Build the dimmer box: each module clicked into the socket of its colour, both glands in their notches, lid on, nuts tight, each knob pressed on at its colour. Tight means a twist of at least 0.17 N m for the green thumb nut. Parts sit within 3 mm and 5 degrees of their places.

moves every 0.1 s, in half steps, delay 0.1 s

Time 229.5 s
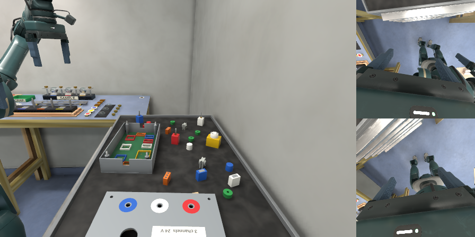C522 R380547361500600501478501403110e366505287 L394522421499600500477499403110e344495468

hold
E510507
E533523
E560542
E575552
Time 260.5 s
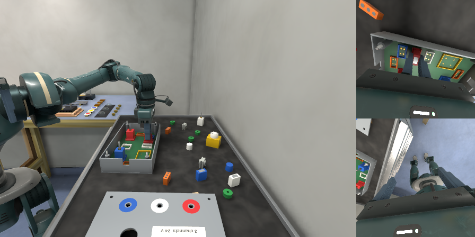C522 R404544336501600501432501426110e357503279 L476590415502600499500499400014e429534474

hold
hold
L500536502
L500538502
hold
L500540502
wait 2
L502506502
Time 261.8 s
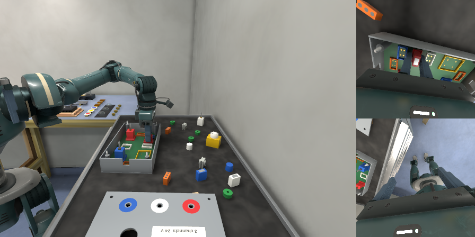C522 R405545336500600501432501426110e357503279 L477591416500600500500500400020e429534474

L500468498
L502442502496500496500
L504420506492494492505
L517420527487468489500
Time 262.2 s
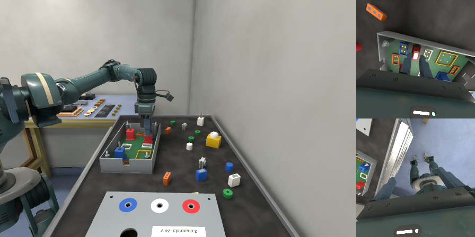C522 R405544336500600501432501426110e357503279 L477582416502600498500498400020e429534474

L531438550483440491500
L542466568486420495500
L548490574492412500500
L548502574494412504500e492490500
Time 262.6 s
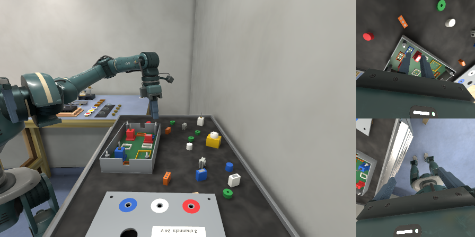C522 R405544336501600501432501426110e357503279 L483571426509599491543488411025e421530477

L548506572496414504500e502494498
L544522566502420508500
L537540554507434516500
L522546531507460516500
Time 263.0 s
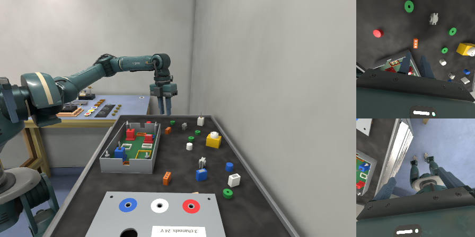C522 R405544336501600501432501426110e357503279 L493574440507600496587491451025e421528476

L511538513507484512500
L502522504504496506500
L498512500
hold
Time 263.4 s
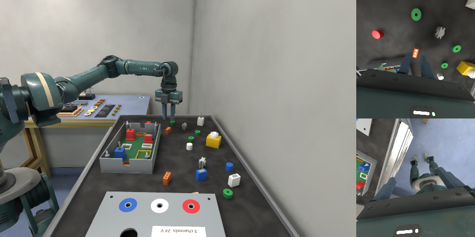C522 R405544336501600501432501426110e357503279 L495581443500600500593500462025e427529474

L500504500
hold
hold
L500500498
hold
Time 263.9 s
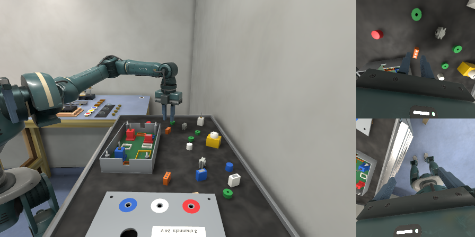C522 R405544336501600501432501426110e357503279 L495581443500600500593500462025e426529474

hold
hold
L500508494
L501520488500502500500
L501538488
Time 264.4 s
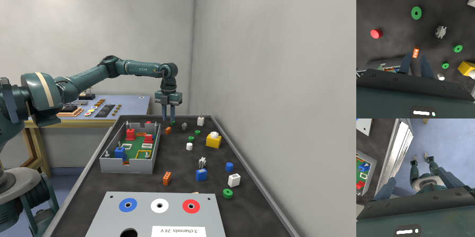C522 R405544336501600501432501426110e357503279 L495582442500600500593500462025e427529474

L500550494
L500546498
L500532500
L500516500
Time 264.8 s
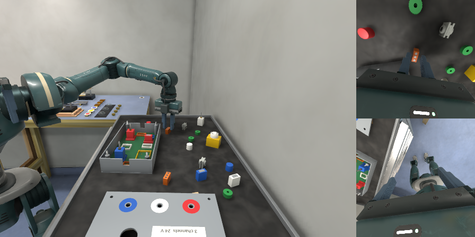C522 R405545336501600501432501426110e357503279 L495591441500600500592500461025e428530474

hold
hold
L500500500500500500475
hold
hold
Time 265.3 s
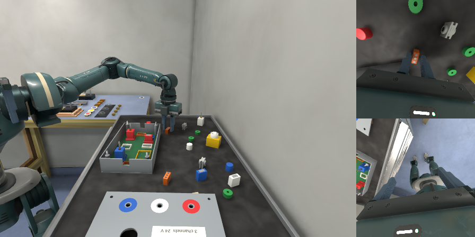C522 R405545336501600501432501426110e357503279 L495593441500600500592500461024e428530474

hold
hold
hold
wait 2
L500486500
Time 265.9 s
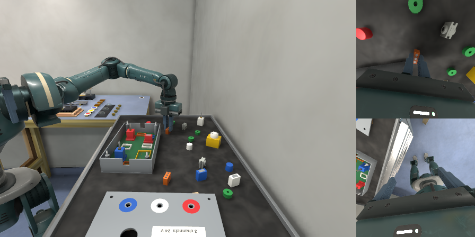C522 R405545336501600501432501426110e357503279 L495593441500600500592500461012e428530474

L500468500
L500438500
L496418498500506500500
L476414491500528502500e488496505
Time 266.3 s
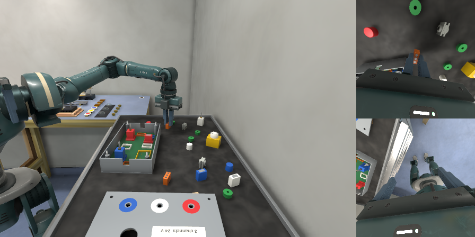C522 R405545336501600501432501426110e357503279 L495584441500600500592500461012e427530474

L453426480500554502500
L437456473500574500500
L426484472500584502500
L422500470500588502500
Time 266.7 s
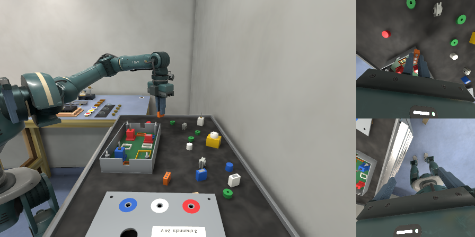C522 R405545336500600501432501426110e357503279 L485571437501600500569499427012e423528476

L424506470500588502500
L430522472500582502500
L441538477500570502500
L463542486500544502500
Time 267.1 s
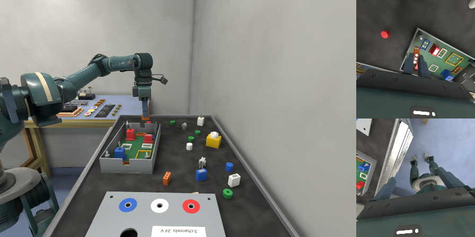C522 R405545336501600501432501426110e357503279 L470574431500600500515500401012e414529479

L484536495500520502500
L496526498
L500516500
L502510500e502508502
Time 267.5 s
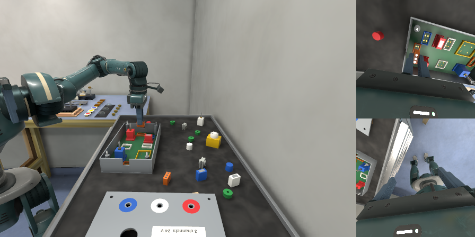C522 R405545336501600501432501426110e357503279 L466581430499600500500500400012e411530480

hold
L500504500
hold
hold
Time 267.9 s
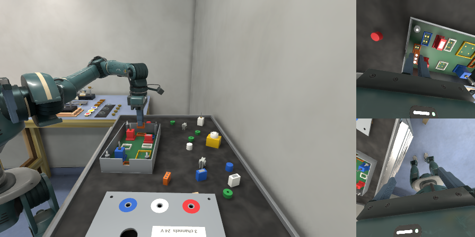C522 R405545336501600501432501426110e357503279 L466582430499600500501500400012e411531480

hold
L502510500
L502528498
L502540496500502500500
L502540498
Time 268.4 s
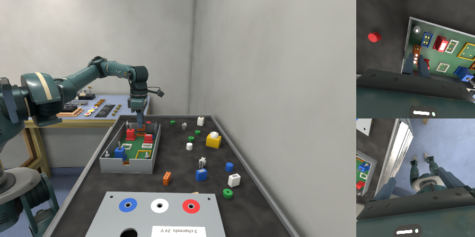C522 R405545336501600501432501426110e357503279 L466586430499600500501500400012e411531480

L500534500
L500528500
L500528500
L500534500
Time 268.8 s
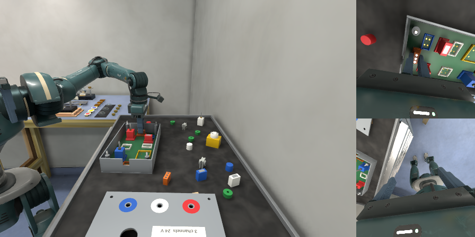C522 R405544336501600501432501426110e357503279 L467590429501600500500500400012e411531480

L500538502
hold
hold
hold
hold
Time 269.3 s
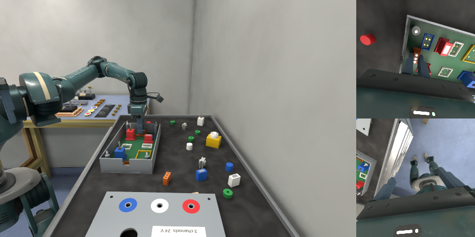C522 R404545335501600501432501426110e357503279 L467590429501600500500500400012e411531480

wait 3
L502504502
L500504502500500504510
L500502500500500502506
L496492498
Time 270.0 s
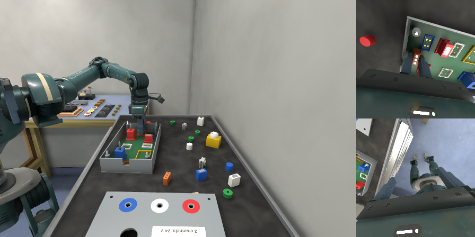C522 R406545336500600501432501426110e357503279 L467591430500600500500500400018e411531480

L498478498
L502464500
L504434498496498494500
L505412486489492491507
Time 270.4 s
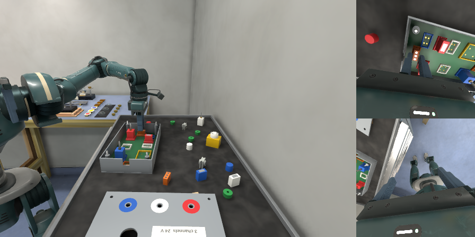C522 R405544336501600501432501426110e357503279 L467585429500600500500500400018e411530480

L519422451485474491500
L540450414484456495500
L552480389486444501500
L556496383490440505500e630536449
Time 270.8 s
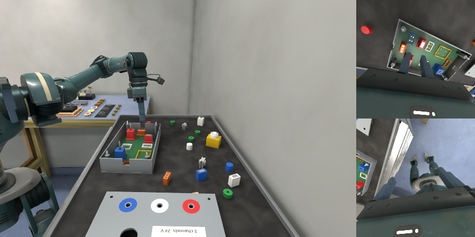C522 R405544336501600500432501426110e357503279 L472571418507599491522490403025e417530479

L548502391492444506500e633562435
L543502402494448506500e622586425
L541504408494448506500e617606406
L543504404494448506500e604602388
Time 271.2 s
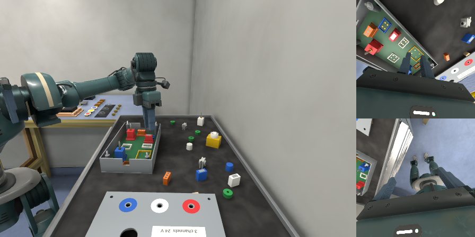C522 R405544336501600500432501426110e357503279 L482571396506599490558488419025e443542466

L545504400496448506500e584560385
L548500391500444508500e570514382
L550504387504442508500e558488383
L547522395508446508500e543474398
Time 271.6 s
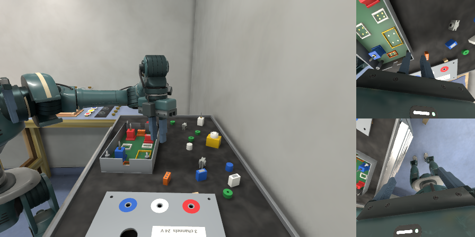C522 R405544336501600500433501426110e357503279 L492571375504599491585492448025e462556442

L540540414510456507500e528472418
L525544451510472505500e514480453
L511540481508488502500e505490482
L502530498e500496502
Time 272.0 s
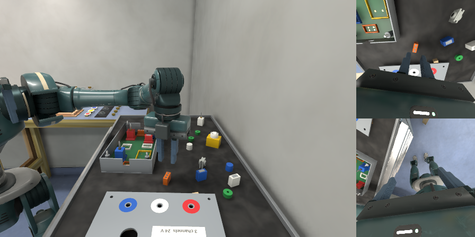C522 R405544336501600501432501426110e357503279 L498578360500600499596500472025e469551424

L500516500e498498508
L500508500e500494508
Le500494506
hold
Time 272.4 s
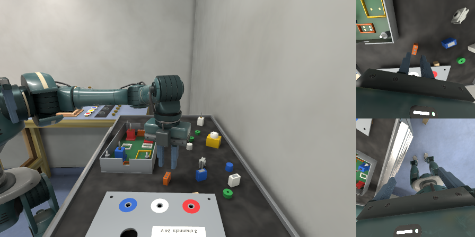C522 R405544336501600501432501426110e357503279 L498581360501600500596500473025e468550425

hold
hold
L498512504
L498524508
L500540508500502502500
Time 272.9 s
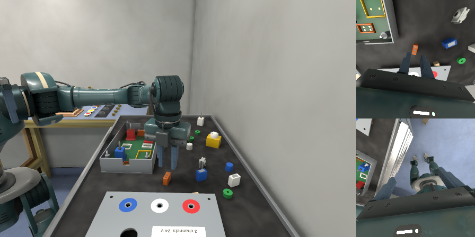C522 R405545336501600501432501426110e357502279 L498582360500600500596500472025e468550425

L500548506
L500544502
L500532500
L500516500
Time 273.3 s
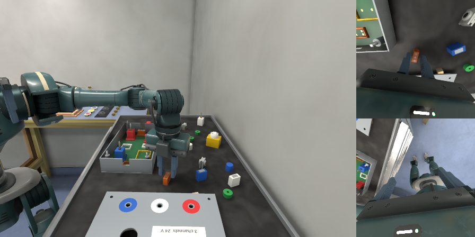C522 R405545336501600501432501426110e357502279 L498591361499600500596501472025e468553428

hold
hold
L500500500500500498475
hold
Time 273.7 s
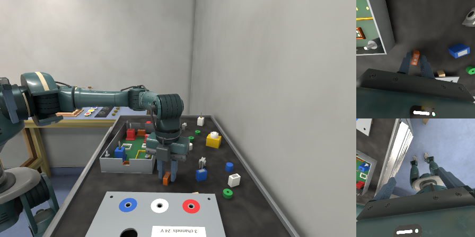C522 R405545336501600501432501426110e357502279 L498593361499600500596501472025e468553428

L500500500500500500500
hold
hold
hold
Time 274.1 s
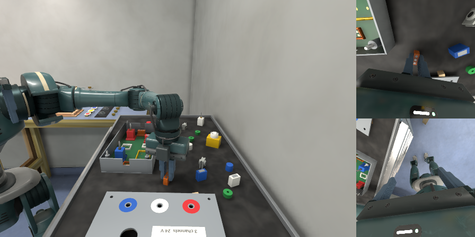C522 R405545336501600501432501426110e357502279 L498593361500600500596500472013e468553428

L500484500
L500464500
L498432498
Re500502500 L494410500500508500500e503464490
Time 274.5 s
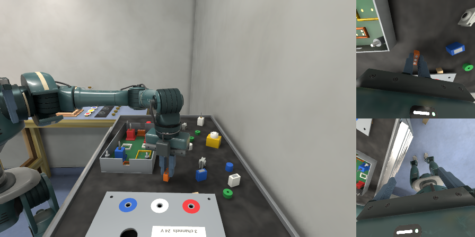C522 R405545336501600501432501426110e357502279 L498588361500600500596500472012e468552428

L471412514500534500500e497458510
L445434527500564500500e488458535
L426466536500584502500e483478551
L420488540500592502500e479494557
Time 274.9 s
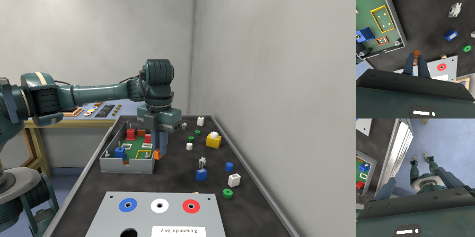C522 R405545336500600501432501426110e357503279 L491572365501600500583499444012e467544430

L418500540502596502500
L418506538502596502500
L424522536500588502500
L436542531500574502500
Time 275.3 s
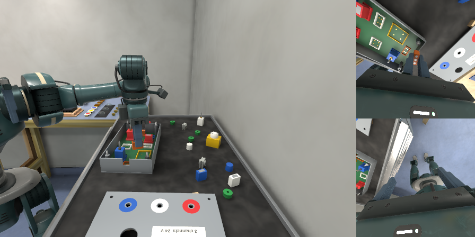C522 R405545336501600501432501426110e357503279 L474572373501600500529500404012e463544441

L461548520500546502500
L484540507500520500500
L496528500
L500518500
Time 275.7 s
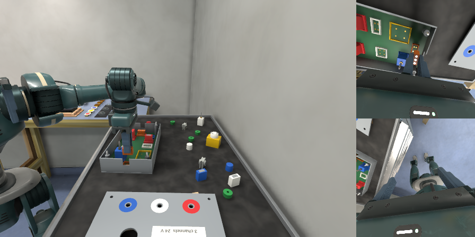C522 R405545336501600501432501426110e357503279 L467581376500600500501500400012e459547448

L500510500
L500506500
L500504500
hold
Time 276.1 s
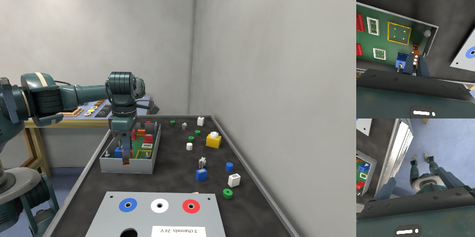C522 R405545336501600501432501426110e357503279 L467583376500600500501500400012e458548449

hold
hold
L500510502
L502524506500502500500
L502534506
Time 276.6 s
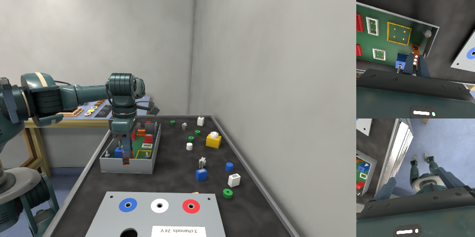C522 R405545336501600501432501426110e357503279 L467584377500600500501500400012e458548449

L502536504500502500500
L500534500
L500530500
L500530502
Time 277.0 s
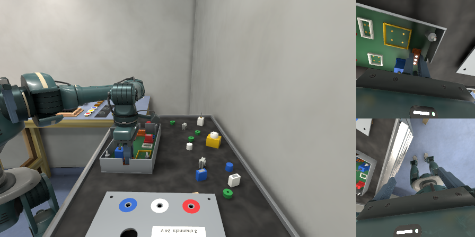C522 R405544336501600501432501426110e357503279 L467590377500600500500500400012e457549451

L500538502
L500540502
hold
hold
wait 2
